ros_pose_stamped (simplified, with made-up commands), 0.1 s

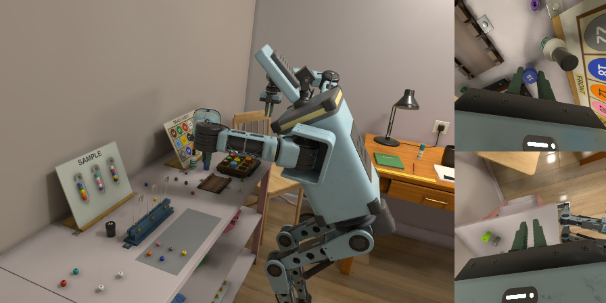R 380 -424 182, 1 -1 -100, -100 2 -1, 13. L 527 57 42, 0 0 -100, 77 -64 0, 28. Base. Camera -43 1348 677, 32 -87 -38, -92 -37 8
right_pose: {position: {x: 0.3797, y: -0.4238, z: 0.1825}, orientation: {x: 0.701, y: -0.713, z: 0.004, w: 0.000}}
right_gripper: {position: 0.0128}
left_pose: {position: {x: 0.5267, y: 0.0567, z: 0.0420}, orientation: {x: -0.906, y: -0.423, z: 0.002, w: 0.001}}
left_gripper: {position: 0.0285}
base: {forward: 0.0000, left: 0.0000, turn_left: 0.000}

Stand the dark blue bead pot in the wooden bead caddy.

left_pose: {position: {x: 0.5262, y: 0.0566, z: 0.0554}, orientation: {x: -0.912, y: -0.411, z: 0.002, w: 0.001}}
left_gripper: {position: 0.0225}
